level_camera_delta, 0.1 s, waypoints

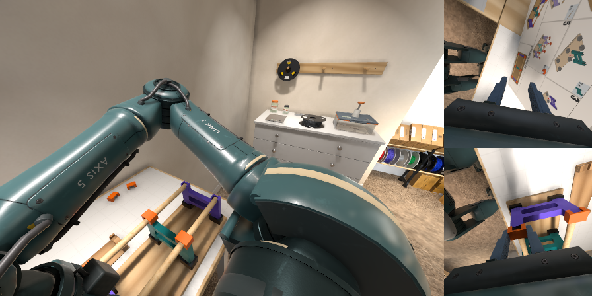R -156 329 73, 13 97 21, -87 1 49, 34. L -402 240 -205, 0 100 0, -97 0 26, 45. Base. Head -60 29. Camera 467, 0 49 87, 100 0 0

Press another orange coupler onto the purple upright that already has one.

R500508500499500500466 L500500501 B500500500 E500500
